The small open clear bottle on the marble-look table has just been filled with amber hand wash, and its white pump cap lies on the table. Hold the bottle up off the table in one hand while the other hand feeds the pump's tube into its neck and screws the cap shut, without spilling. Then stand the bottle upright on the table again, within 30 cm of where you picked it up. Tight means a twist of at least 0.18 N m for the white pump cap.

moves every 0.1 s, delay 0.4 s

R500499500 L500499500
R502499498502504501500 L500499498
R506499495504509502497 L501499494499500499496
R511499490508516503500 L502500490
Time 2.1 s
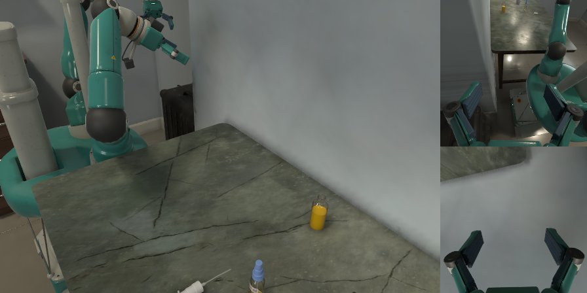C531 R471575500572558537458494591096e434591428 L439580608531550419409491459096e361555616

R515499485511523504497 L502500487498499498494
R519500482513528504500 L502501483498498498500
R521501480515531504500 L502502480498498497496
R521501478516531504500 L503503477497498497500
R522501478516531504495 L503504474496498497500
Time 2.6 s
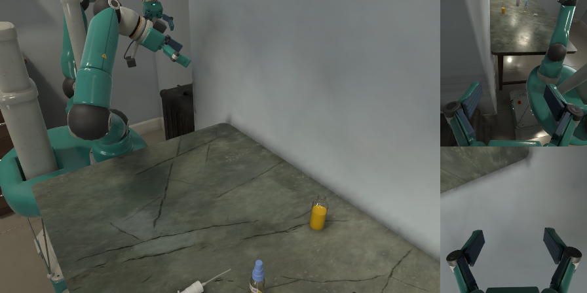C531 R475575496577558526480482596090e420587427 L440580605532548418409492459092e360554615

R522503477516531503500 L503505473496497497500
R523504477517530503496 L503506473497497497496
R523504475518530502500 L503507473497497497500
R524505475518530501500 L504507473496497497500
R524506474519530500500 L506506473496497497500
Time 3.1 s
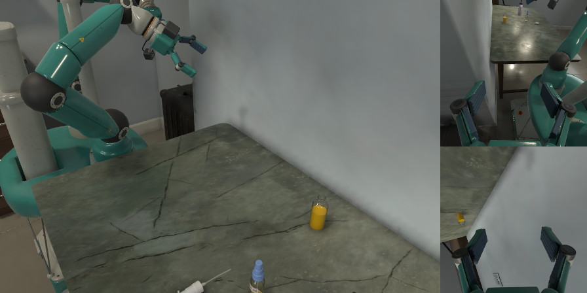C531 R487576485579561498536457583085e396572441 L442583592538541417411494456088e354552611

R525507473519530500495 L507506473496496497496
R526508472519529499500 L508507474496497496500
R526509472519529498497 L510507474496497496500
R526510471520529497500 L512507475496497497500
R526511469520529496500 L512506475497498497496
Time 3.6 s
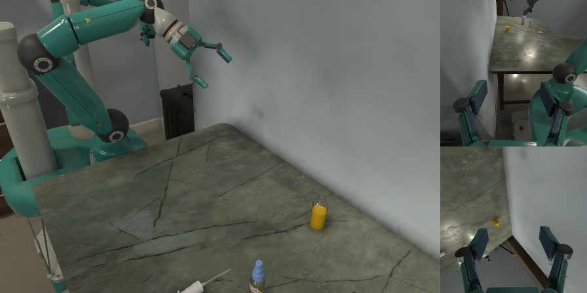C531 R498579473572567479568439539081e392560458 L444587579544534417413496452082e351552608

R526512468520529494500 L513506476497498497500
R526513468519528494495 L514507477498498498500
R525514467519528493500 L515507477498498498500
R525514466520528492497 L515507477498498498497
R525515465520528492500 L515507477
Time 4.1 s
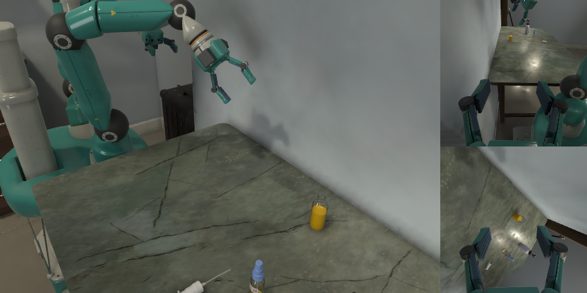C531 R512585457560573469570433476075e404551473 L450591565550526417415498448076e353551607

R525516465519527491497 L515507477499499498500
R526517465519527490500 L515508478
R525517464520527489497 L513508479500499499496
R524518464520526489500 L512507480500499499500
R524518464520526488500 L510507482
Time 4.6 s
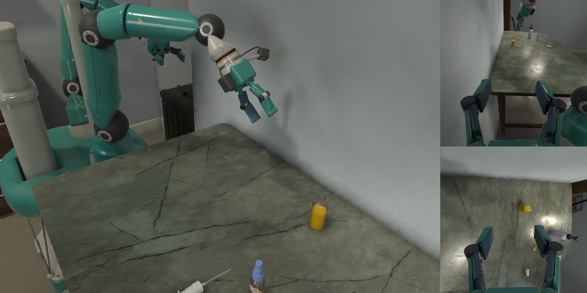C531 R527595436553578467530447421064e427552475 L459596551554521418417499445073e364551606

R523517466519525488500 L508507485
R521516468518523488497 L507506488
R517513474514518490500 L504504490
R512509481510513492500 L502503493501499500497
R507504490506507495500 L501502496
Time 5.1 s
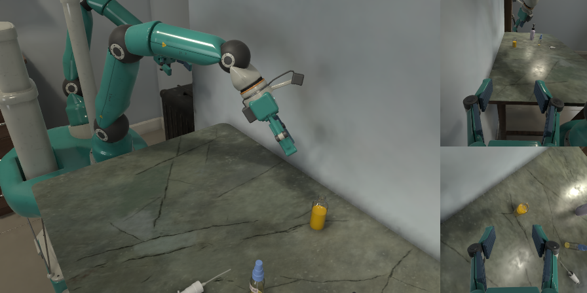C531 R539604419554579470482476404061e442558470 L465600542555520419417500444069e372551603

R502501496
hold
hold
R500498500500500500500
hold
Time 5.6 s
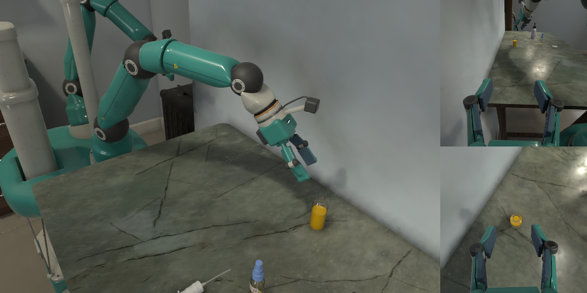C531 R546610408558577472457500410058e452566463 L467602537555521419418500443069e376552601

hold
hold
hold
hold
R499498500 L499498500
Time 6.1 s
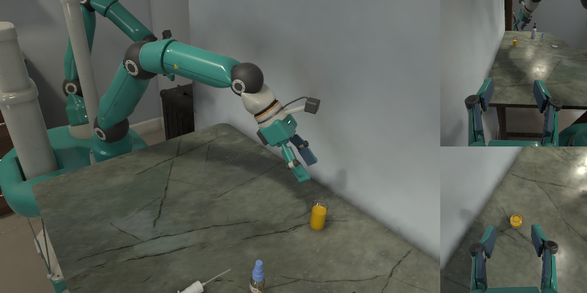C531 R546610408558577472457500410058e452566463 L467602538555521419418500443066e376552601

L499497500
hold
hold
R501500500
R504506496
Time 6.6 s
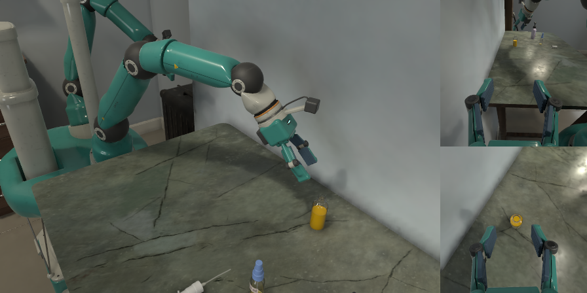C531 R546610408558577472457500410058e452566463 L467602538555521419418500443066e376552601

R507514492500500500491
R511520489
R514521489500500500485
R513519491
R512516493500500499495
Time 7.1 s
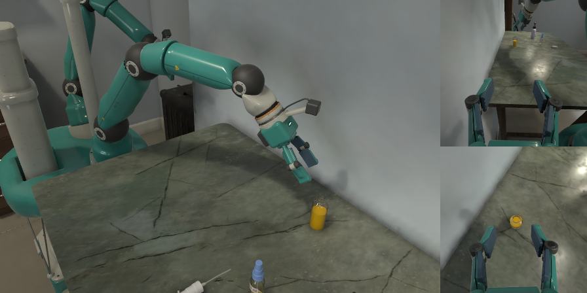C531 R547611407558577472457500410058e452567462 L467602538555521419418500443066e376552601

R509511495
R507509496
hold
hold
R500498500
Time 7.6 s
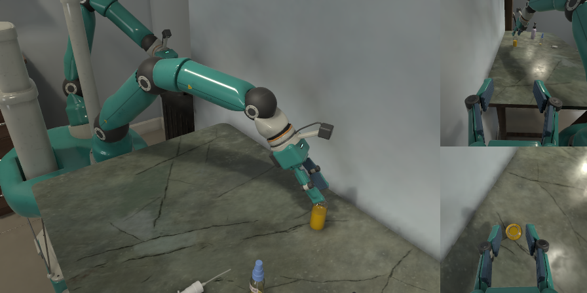C531 R554622403558577473457501410040e460576458 L467602538555521419418500443066e376552601

R500499500500500500472
hold
hold
hold
hold
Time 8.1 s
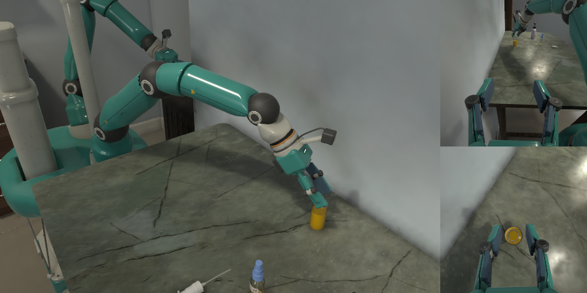C531 R555624402558577473457500410040e461577457 L467602538555521419418500443066e376552601

hold
hold
hold
R499489501
R498478502
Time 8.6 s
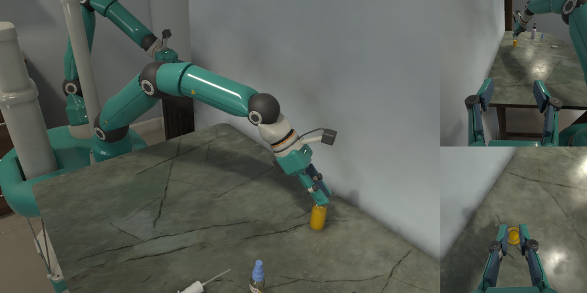C531 R555624402558577473457500410018e461577457 L467602538555521419418500443066e376552601

R494467508499498500500
R489465517500496500500
R479469532500492500500
R471477545500488500500
R466484552500486501500
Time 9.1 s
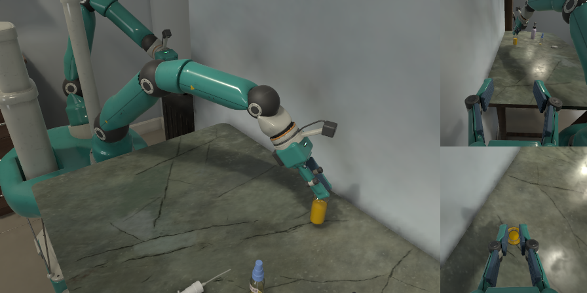C531 R554616404558577473458500409018e460575459 L467602538555521419418500443066e376552601

R465490553501485501500
R465493554501483501500
R465492554501481500500
R465492554501480501500
R465492554500479501500
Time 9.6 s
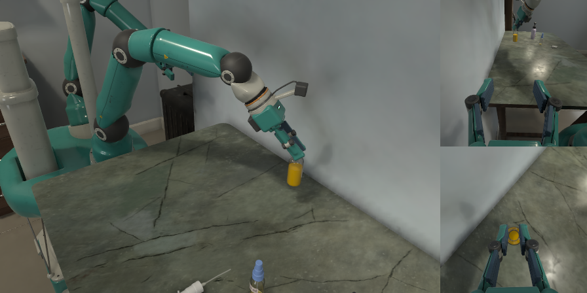C531 R539605426563576485477499403018e440557470 L467602538555521419417500444066e376552601

R465492554500479501500
R465492554501479500500 L500499500
R465492555501479500500
R465492555501478501500
R464491555501479501500
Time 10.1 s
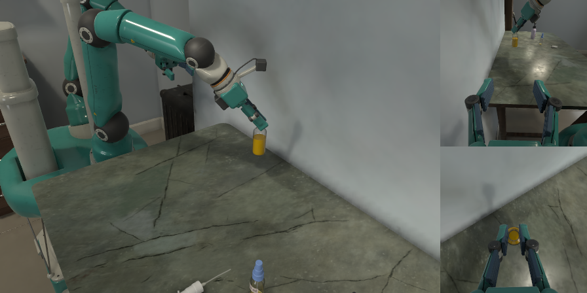C531 R521602455564577508513499401018e418549479 L467602538555521419417500444066e376552601

R465491554501480501500
R464492554500480500500
R465492554500481500500
R465491554501483501500
R466491553501485501500
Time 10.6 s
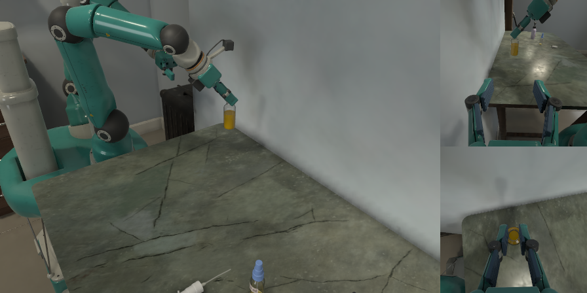C531 R504598481558577529545500411018e402549482 L467602538555521419417500444066e376552601

R469492548501487500500
R473493541501490500500
R480494531501493501500
R487495521500496500500
R493497511500498500500
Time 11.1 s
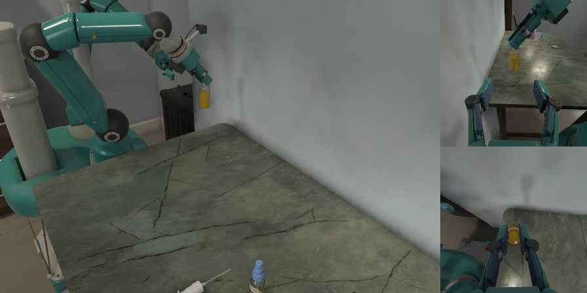C531 R484594512546577545571499430018e390558463 L467602538555521419417500444066e376552601

R497498504
hold
hold
L506502491
L512504481500500500493
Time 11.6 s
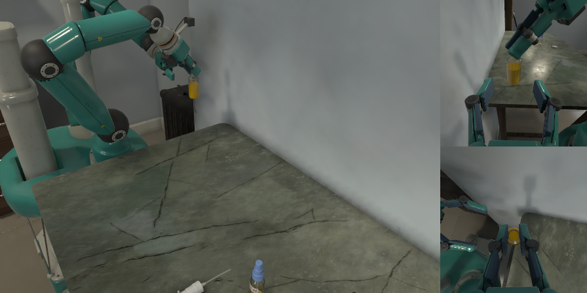C531 R477593521542577548576500435018e395563453 L467602538555521419418500443066e376552601

L518507473
L521507470499500500487
L519506473
L515505477500500500494
L511503483
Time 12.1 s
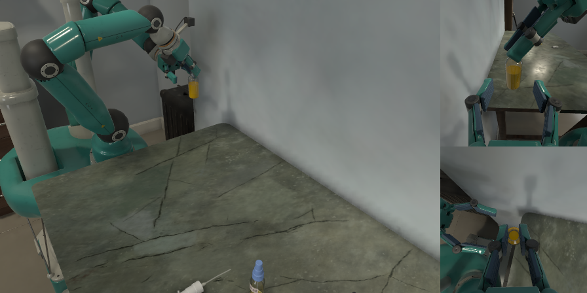C531 R477593521542577548576500435018e395562453 L470603532555521419417500444066e379552599

L508502488
hold
L501499499
hold
L500499500500500500471
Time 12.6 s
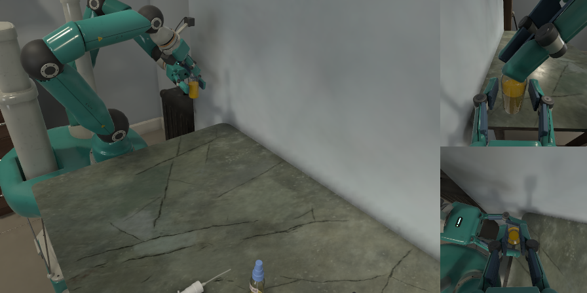C531 R477593521542577549576500435018e395562453 L479607519555521419417500444051e392555590

hold
hold
hold
hold
hold
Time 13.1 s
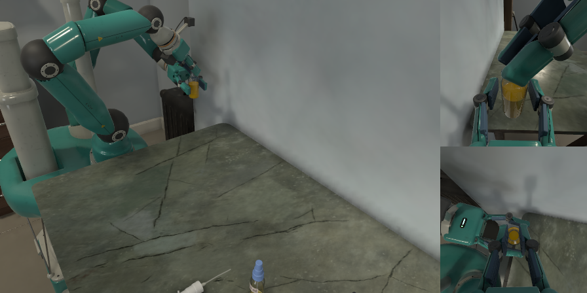C531 R477593521542577549576500435018e395562453 L479607519555521419417500444044e392555590

hold
hold
R500499500500500500522
hold
hold
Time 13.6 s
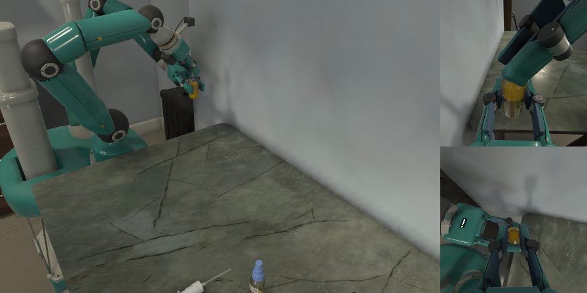C531 R477593521542577549576500435018e395562453 L479607519555521419417500444031e392555590

hold
hold
hold
hold
hold
hold
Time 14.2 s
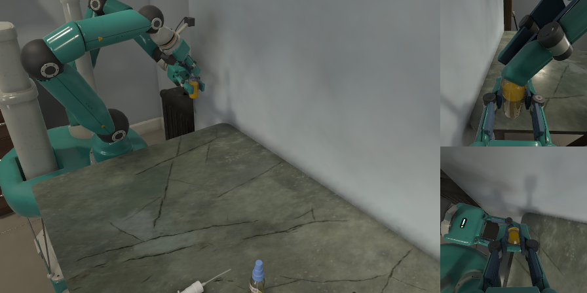C531 R478593521542577549576500435023e395562453 L479607519555521419417500444031e392555590

hold
R497495497
R493487492
R493482481501505502500
R498484467501515506500
R503491457502523509503
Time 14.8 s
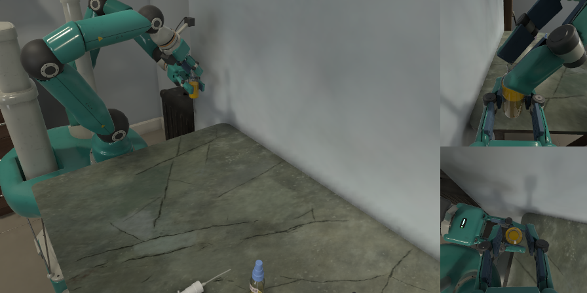C531 R477593521542577549576500435040e395563453 L479607519555521419417500444031e392555590

R506497453502528510500
R507501453502532511500
R508504453502533511500
R508505454502533511500
R507506455502533510500
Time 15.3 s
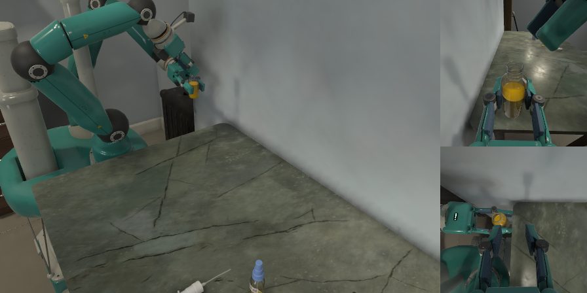C531 R476587506545580540558508419042e389564454 L479607519555521419417500444031e392555590

R507507456503533510500
R507508456503533510500
R508508455502533509500
R508509454502533508500
R508510452503533507503
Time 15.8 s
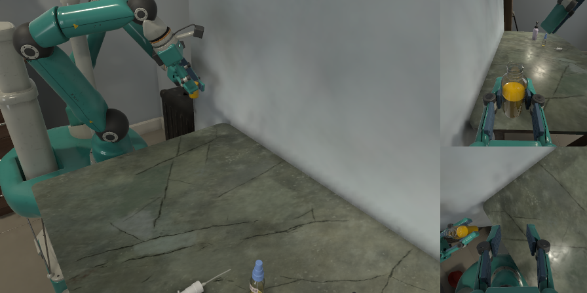C531 R480589482546587516500519402043e383557472 L479607519555521419417500444031e392555590

R509512451503533507500
R510513448503534506500
R509515446504534505500
R508516444504534504500
R508517443503533503500
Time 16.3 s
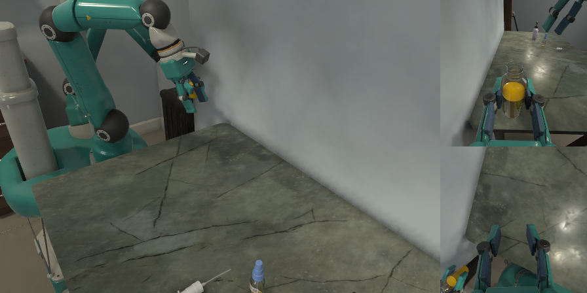C531 R484594458536593497441520422044e395550486 L479607519555521419417500444031e392555590

R507518442503533502500
R506520442503532500500
R504521442503531499500
R503521442502530499500
R502522442502530498503
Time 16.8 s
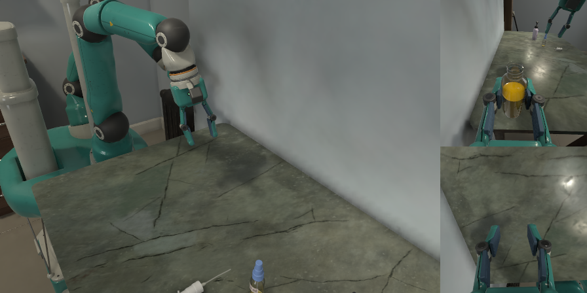C531 R488604426521597486404518478046e422549480 L479607519555521419417500444031e392555590

R500523442502530497503
R498523442502530496500
R496523443502530494500
R495522445501529493500
R493520448501528493500
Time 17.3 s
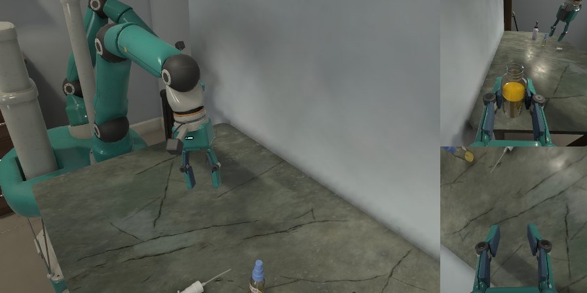C531 R489615395515597482408520533049e438559463 L479607519555521419417500444031e392555590

R492516457500524494500
R492511469500517495500
R495504482499510497500
R498501492
hold
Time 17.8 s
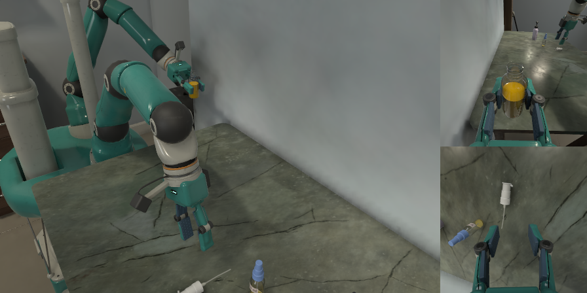C531 R486626368515596478439526575049e443576444 L479607519555521419417500444031e392555590

R500499500500500500500
hold
hold
R501507497501500501500
R502514493502500501493
R503521491503500501500
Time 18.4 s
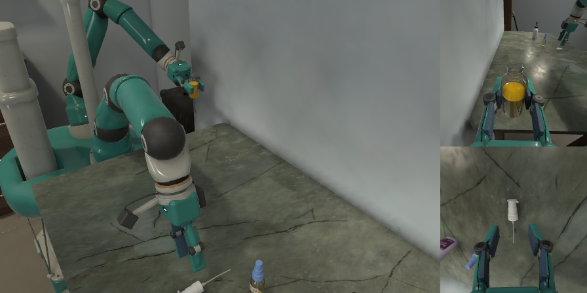C531 R484628363516596476447528580049e443579441 L479607519555521419417500444031e392555590

R503522493502500501488
R503519495501500501500
R503515496500500501494
R502512497500500500500
R501510498
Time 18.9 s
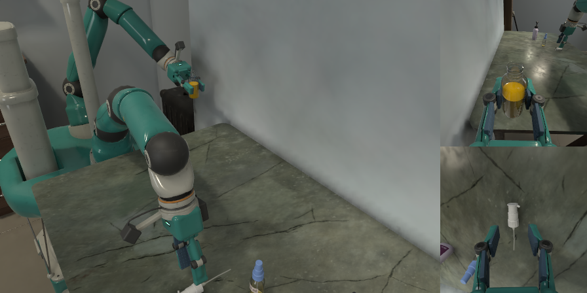C531 R485635360514597479446525581044e445585437 L479607519555521419417500444031e392555590

R500505498
hold
hold
R500498500500500500479
hold
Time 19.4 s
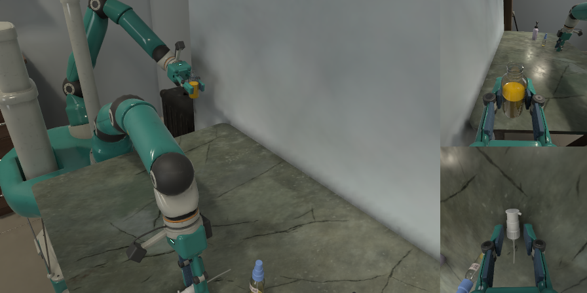C531 R486642358513597480446524581033e446590434 L479607519555521419417500444031e392555590

hold
hold
hold
hold
hold
hold
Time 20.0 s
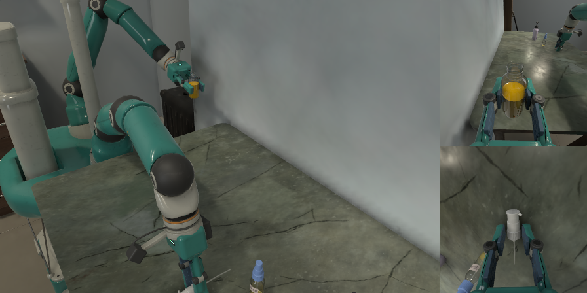C531 R486642358513597480446524581023e446590434 L479607519555521419417500444031e392555590

R498489502
R498479507500498500500
R500471520502488498500
R503470534504477495500
R503467544504470493500
R503466551504467491500
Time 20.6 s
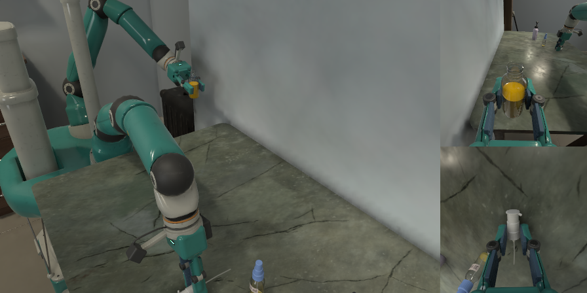C531 R486640359514597480446524580021e446588435 L479607519555521419417500444031e392555590

R503466554503466490500
R502466555502467489500
R501466556501468488500
R501467556500469486500
R501468557499470485500
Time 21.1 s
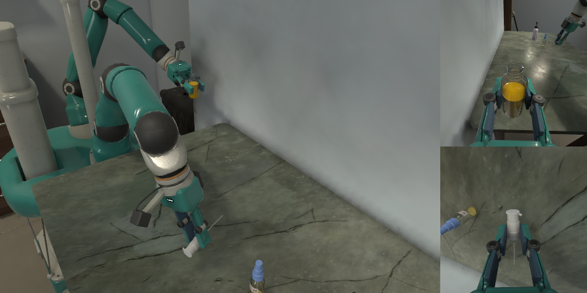C531 R488623380531595495418529549021e439568450 L479607519555521419417500444031e392555590

R501469557498470484500
R502470557496470483500
R502471558496470482500
R502471558495471480500
R501472557494472479500
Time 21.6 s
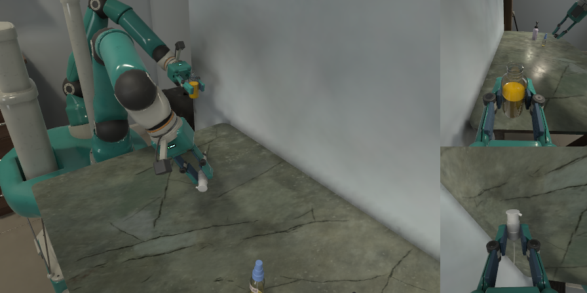C531 R488606410550585517414551498021e431555468 L479607519555521419417500444031e392555590

R500474555494472478500
R500475554494473478500
R499477553493474477500
R498478552493475476500
R496479550493475475500
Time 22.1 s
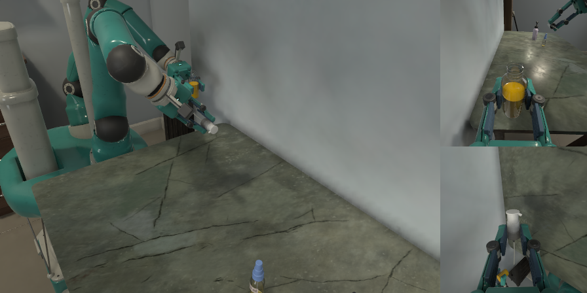C531 R489592440563568538449573454021e424549485 L479607519555521419417500444031e392555590

R495480549494476474500
R494481548494477473500
R493482546494477473500
R491484544495478472500
R489485543496479471500
